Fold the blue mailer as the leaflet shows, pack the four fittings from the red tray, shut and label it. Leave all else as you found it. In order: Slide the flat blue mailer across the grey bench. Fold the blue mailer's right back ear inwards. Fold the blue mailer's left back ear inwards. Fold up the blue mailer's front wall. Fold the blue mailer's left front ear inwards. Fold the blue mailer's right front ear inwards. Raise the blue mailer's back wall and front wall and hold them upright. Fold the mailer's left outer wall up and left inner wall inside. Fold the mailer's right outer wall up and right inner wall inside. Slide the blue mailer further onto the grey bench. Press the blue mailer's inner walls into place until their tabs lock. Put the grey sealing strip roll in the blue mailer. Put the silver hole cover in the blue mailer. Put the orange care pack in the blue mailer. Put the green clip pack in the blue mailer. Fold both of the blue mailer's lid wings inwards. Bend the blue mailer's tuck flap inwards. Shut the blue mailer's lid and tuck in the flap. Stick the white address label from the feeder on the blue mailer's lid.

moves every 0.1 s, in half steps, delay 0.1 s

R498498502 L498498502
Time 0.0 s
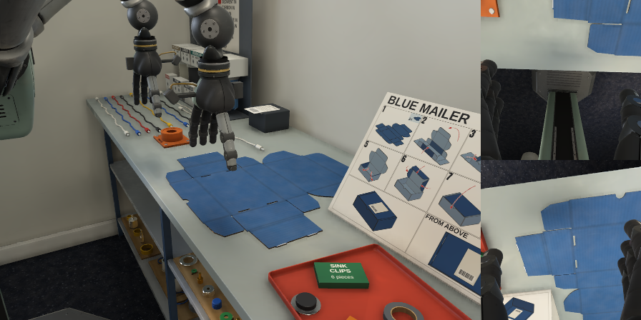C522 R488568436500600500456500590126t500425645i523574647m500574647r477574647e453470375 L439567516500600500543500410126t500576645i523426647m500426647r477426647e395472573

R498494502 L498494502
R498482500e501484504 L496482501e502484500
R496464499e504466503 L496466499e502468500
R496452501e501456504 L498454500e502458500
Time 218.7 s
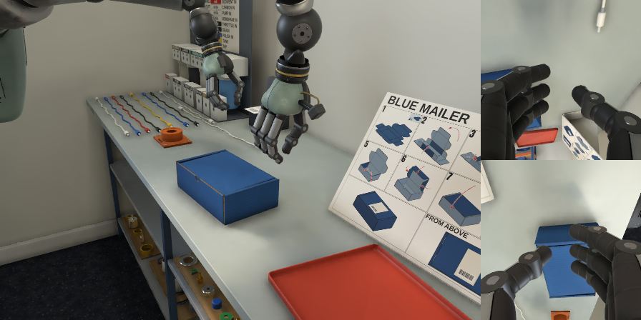C522 R520567434490598514417500444019t500481644i523518646m500518647r477518647e505473357 L494570538532592478585482550024t500521645i523480646m500480647r477480647e397489551

L505498547495416518500e525496491
R497498496 L506496544496418516500
L505500543494416511500
L501500546492416503500
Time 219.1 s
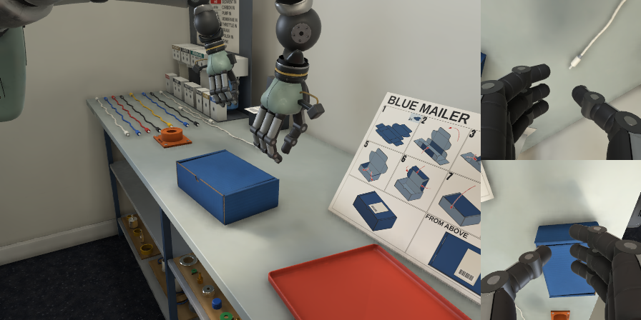C522 R520567435490598515417500444020t500480645i523518646m500518647r477518647e506473357 L496570549529595494539493592024t500522645i523480646m500480646r477480647e400489550

L500498547490416493500
L499500549491414486500
L500500547492416485500
L501500546492416485500e495512502
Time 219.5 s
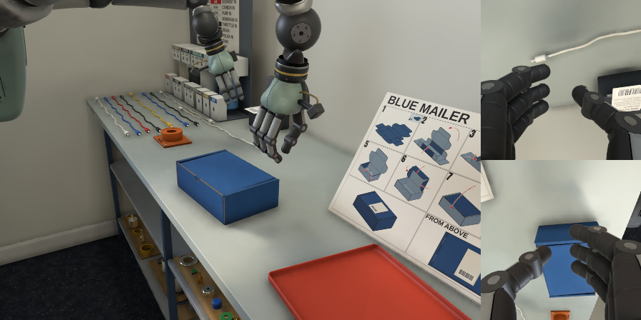C522 R520567435490598514417500444020t500480645i523518646m500518647r477518647e505473357 L496571561534594508476501597024t500522645i523480646m500480646r477480647e398493551

L504498545493416483500
L504498545490418479500
L501500546484424469500
L499502549478428459500
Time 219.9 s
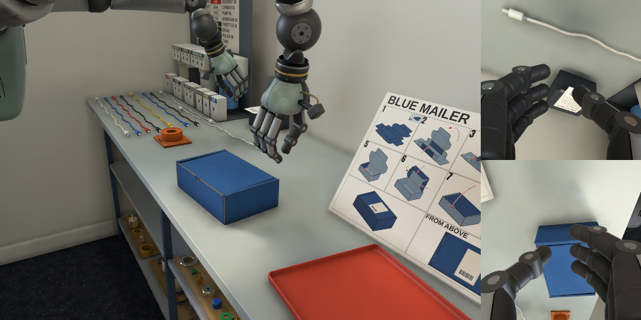C522 R520567435490598515417500444020t500480645i523518646m500518647r477518647e506473357 L498571571538590523425516564024t500522645i523480646m500480646r477480647e397496552

L497502548477432452500
L497502548478432450500
L501510550477436450500e456534507
L504524554474442446500e455538504
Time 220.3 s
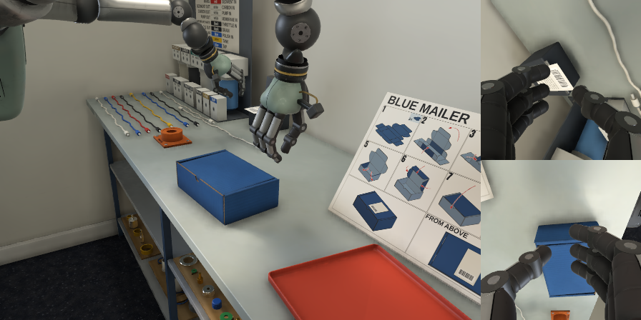C522 R520567435490598515417500444020t500480645i523518646m500518647r477518647e506473357 L498572583553578532416552514024t500522645i523480646m500480646r477480647e386503554

L506546562469452439500e455552499
L504558565471462435500
L498540544484478458500
L496510512497494485500
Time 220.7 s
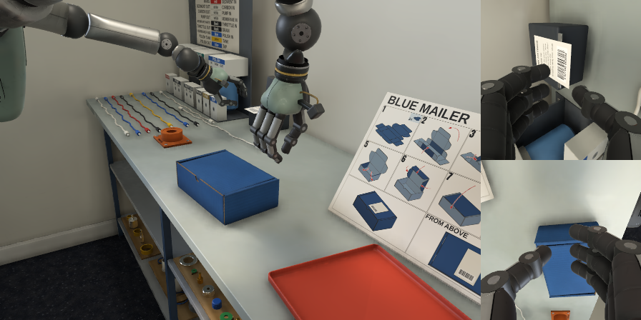C522 R520567435490598514417500444020t500480645i523518646m500518647r477518647e505473357 L499582597570560538446580474024t500522645i523480646m500480646r477480647e376514554

hold
R500500496 L501498494
L504502497
L520522501
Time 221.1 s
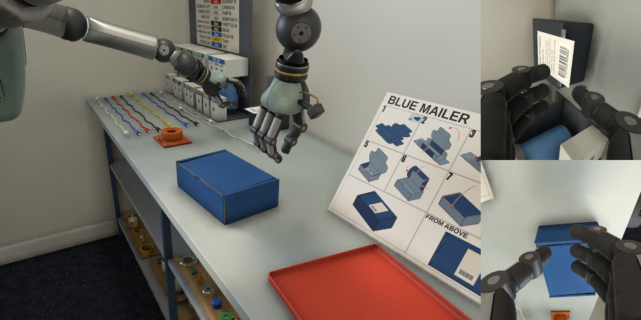C522 R520567435490598515417500444020t500480645i523518646m500518647r477518647e506473357 L499582598572557539449582473024t500522645i523480646m500480646r477480647e375516554

L538542504
L542544506
L535532507
L528522510
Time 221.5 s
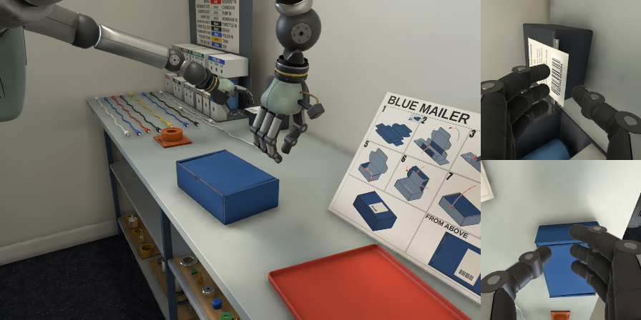C522 R520567435490598514417500444020t500480645i523518646m500518647r477518647e506473357 L507590599572558538449582473024t500522645i523480646m500480646r477480647e384520551

L522516509
L512506504
L503500499
hold
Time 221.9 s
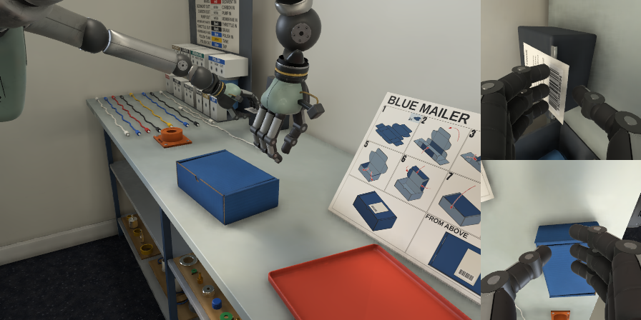C522 R520567435490598514417500444020t500480645i523518646m500518647r477518647e506473357 L512594601572557538449582473024t500522645i523480646m500480646r477480647e392523549

Lt500499500m500501500r500502500
Lt500495500i500504501m500505500r500506500
hold
Lt500495500i500504500m500505500r500506499
Lt500495500i500506500m500505500r500506500
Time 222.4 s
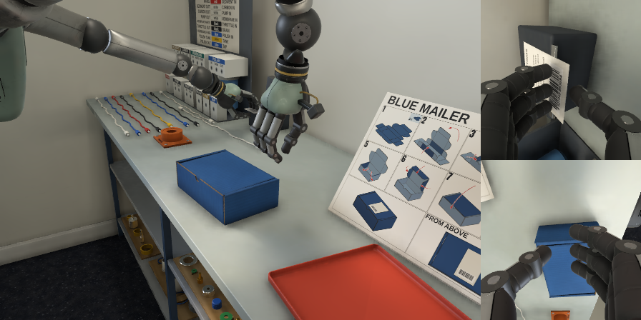C522 R520567435490598514417500444020t500480645i523518646m500518647r477518647e506473357 L511594601572557539449582473016t500518645i523483647m500484646r477484647e392523549

Lt500495500i500506500m500505500r500505500
Lt500495500i500505500m500505500r500505500
Lt500495500i500506500m500505500r500506500
Lt500495500i500506500m500505500r500506500
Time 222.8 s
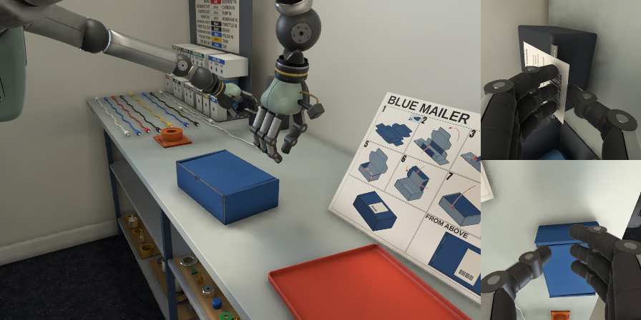C522 R520567435490598514417500444020t500480645i523518646m500518647r477518647e506473357 L511594601572557539449582473006t500513645i523488647m500489647r477490647e392523549

Lt500500501i500506500m500505500r500500499
Lt500498499i500502499m500501499r500503499
Lt500492496i500503498m500503498r500505498
Lt500487494i500505497m500505497r500507497
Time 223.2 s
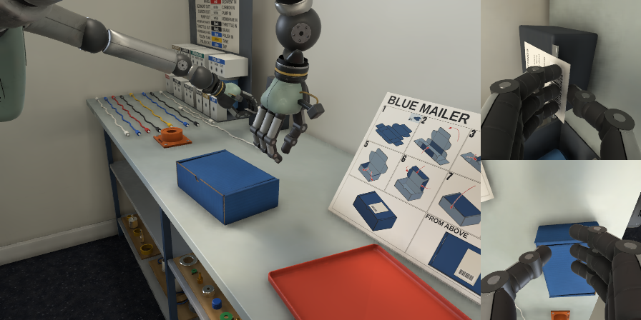C522 R520567435490598515417500444020t500480645i523518646m500518647r477518647e506473357 L511593601572557539449582473003t500512646i523491647m500491647r477492647e392523549

Lt500487494i500506497m500506497r500507497
Lr500508497
L499502497t500490495i500507497
Lm500506498
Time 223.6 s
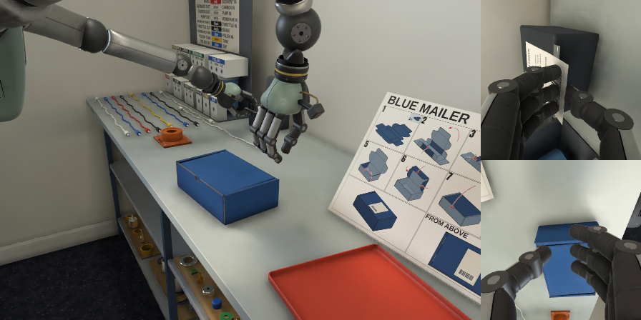C522 R520567435490598515417500444020t500480645i523518646m500518647r477518647e506473357 L512593601572557539450582473000t500509644i523492646m500492646r477492647e392523549

hold
Lr500508497
L496502495500500500500
L483494489502500496500
L467484481504500493500
L449472472504500493500
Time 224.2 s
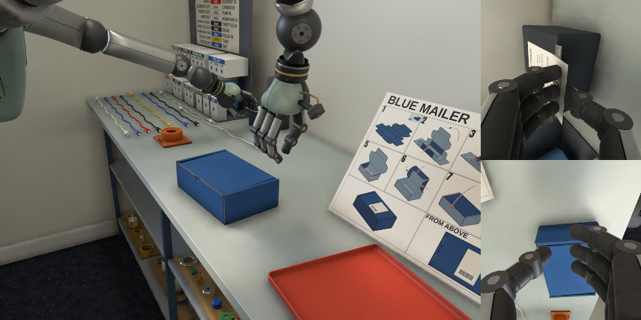C522 R521567435490598514417500444020t500480645i523518646m500518647r477518647e506473357 L511592601573555540451583474000t500508644i523493646m500492646r477493646e390523549

L443458471504500493500t500492496i500504498m500507497r500504498e434476520
L442450468503500495500t500495498r500502499
L443442466m500508497
L440434464t500495498i500501500m500509496r500502499
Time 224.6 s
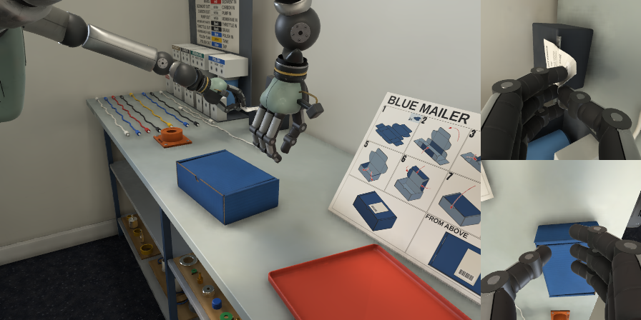C522 R520567435490598515417500444020t500480645i523518646m500518647r477518647e505473357 L499584595576550541456586476000t500505642i523497644m500492646r477499644e373519553

L440430464501502498500
L461452475
hold
L501496498r500501500
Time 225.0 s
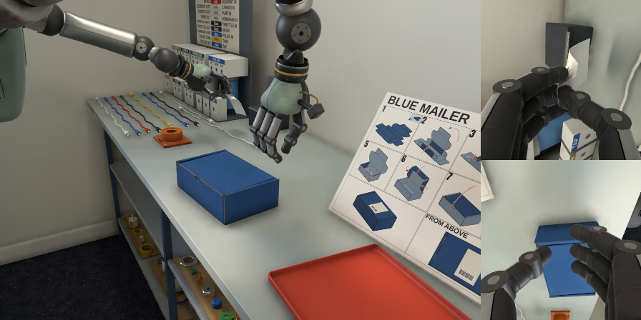C522 R520567435490598514417500444020t500480645i523518646m500518647r477518647e506473357 L488572589576550541456587477000t500505642i523498644m500492646r477499644e359511555

hold
Lt500495498
hold
hold
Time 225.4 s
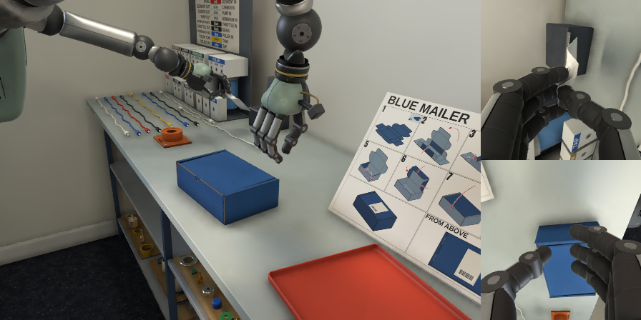C522 R520567435490598514417500444020t500480645i523518646m500518647r477518647e506473357 L488572589576550541456587477000t500505642i523498644m500492646r477500644e359511555

L496496498
hold
hold
hold
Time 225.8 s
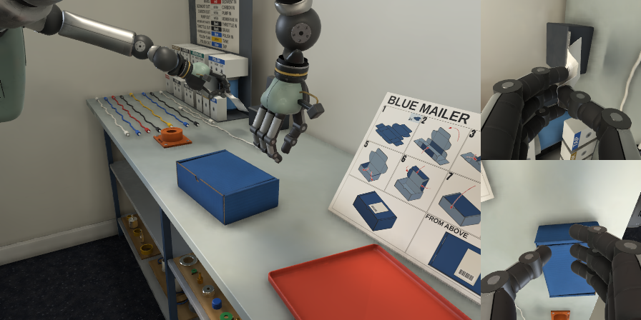C522 R520567435490598514417500444020t500480645i523518646m500518647r477518647e506473357 L488572589577550541456587477000t500505643i523498644m500492646r477500644e358511555

L499494450499498502500
L499492402499496502500t500495499i500501500m500510496r500502499
L496492385499496502500e509502500
L496492385499496502500e515502501
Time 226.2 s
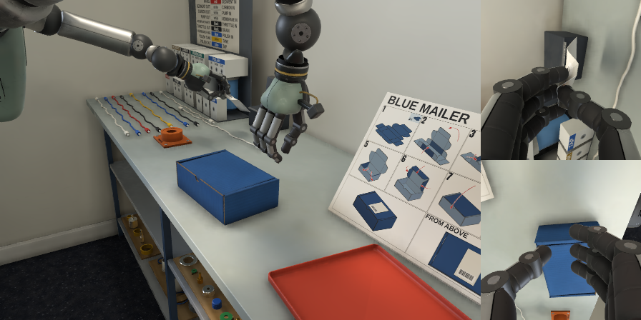C522 R520567435490598514417500444020t500480645i523518646m500518647r477518647e506473357 L488571579576551542456586476000t500505643i523498644m500492646r477500644e358511555

L499492389499496502500t500495498i500501500m500511495r500502499
L499496389
L498494386499498502500
L496494390498496504500
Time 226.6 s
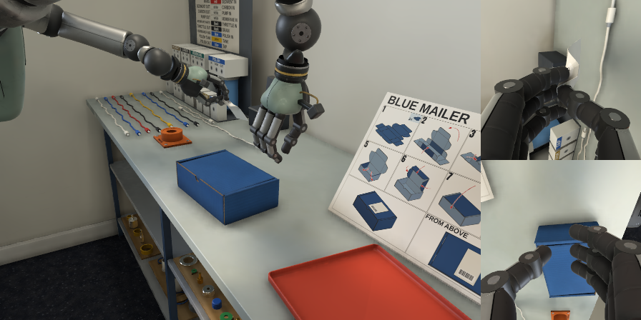C522 R520567435490598514417500444020t500480645i523518646m500518647r477518647e506473357 L487570554574552543455585474000t500505643i523499644m500492647r477501643e361513555

L499492389i500501500m500512495r500501500e563524492
L500494392499498502500
L499494416
L497496440499498502500
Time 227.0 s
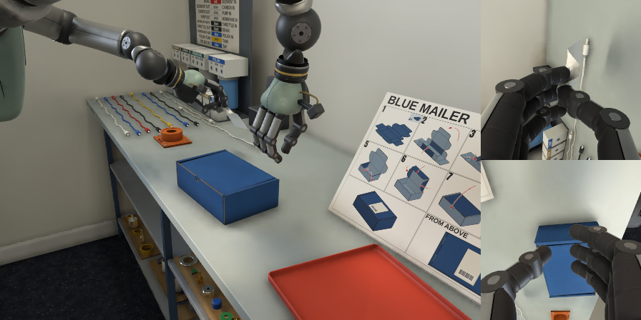C522 R520567435490598514417500444020t500480645i523518646m500518647r477518647e506473357 L487569530572554544454584472000t500505643i523500644m500492647r477501644e373519553

L497498449
L500498448501498503500e550612438
L503494447502498501500t500494498m500513494r500501500e541654404
L499496450e517658380
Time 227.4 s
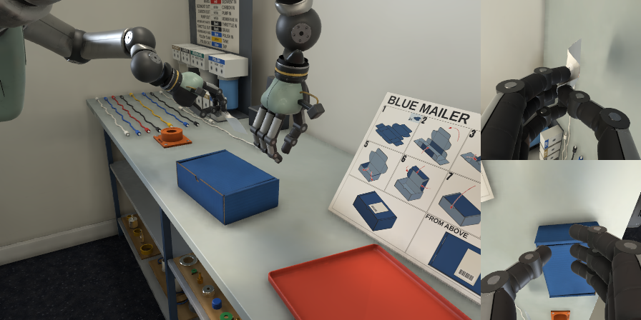C522 R520567435490598514417500444020t500480645i523518646m500518647r477518647e506473357 L487568517571555544454584471000t500505643i523500644m500492647r477501644e383535546

L494500454499496502500e501624390
L494500454e499578414
L494496450502496501500e507546438
L497494428502496501500
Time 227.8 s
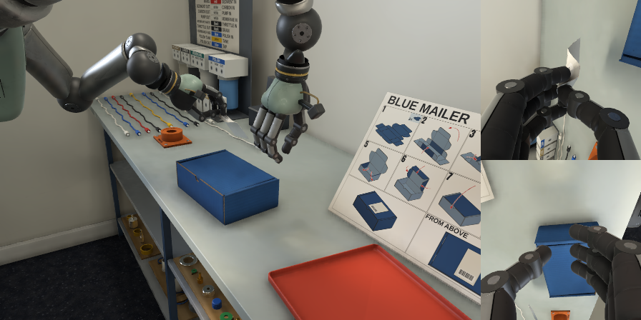C522 R520567435490598515417500444020t500480645i523518646m500518647r477518647e506473357 L486568507570556545453583469000t500505644i523500644m500492647r477501644e384563523

L497494402499496502500
L498494391
L500494392499498502500
L512498407500498500500
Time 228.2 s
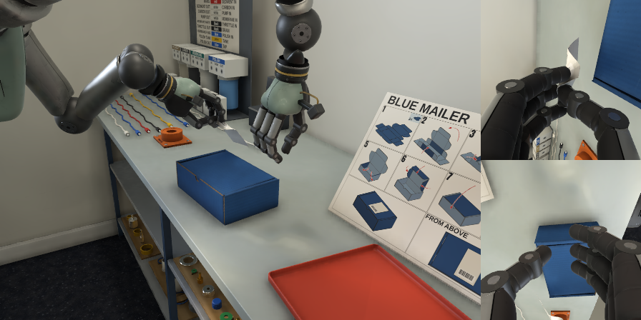C522 R520567435490598515417500444020t500480645i523518646m500518647r477518647e506473357 L486568488568557546453582468000t500505644i523500644m500492647r477502644e390572505

R497498505 L528502424i500501500m500514494r500501500e560496454
R497506537497500494500 L536506435
R494514571494500486500 L534508439
R491516590493498483500 L517518459e535484498
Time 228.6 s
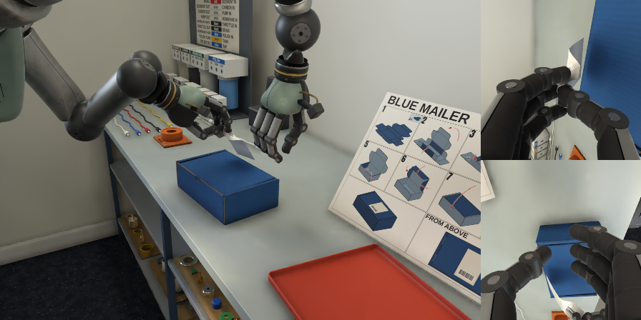C522 R520567438492599514417501444020t500480645i523518646m500518647r477518647e506473361 L491568469567557547453582468000t500505644i523501644m500492647r477502644e402572494

R489516591493498483500 L496532482e514484525
R487516590493500483500 L481538488e499490529
R485518585495500484500 L474538484e493496519
R474526568497500489500 L472542481m500515493
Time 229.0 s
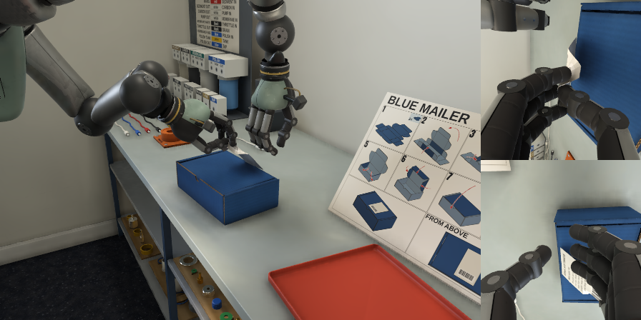C522 R519572457504600508418508444020t500480645i523518646m500518647r477518647e504474384 L492574463567557547453582468000t500505644i523501644m500492647r477502644e406569496

R460534547 L475540483
R453538539 L484526487
R454536537
R469524525
